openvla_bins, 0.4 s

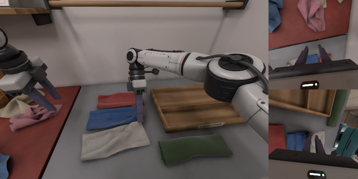R 25 123 460, 7 99 12, 11 11 -99, 17. L -319 51 423, 4 68 73, -13 -72 68, 46. Base. Camera 412, 0 -80 -60

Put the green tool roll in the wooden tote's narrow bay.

132 111 120 149 126 131 46 128 128 128 128 128 128 91 128 128 128
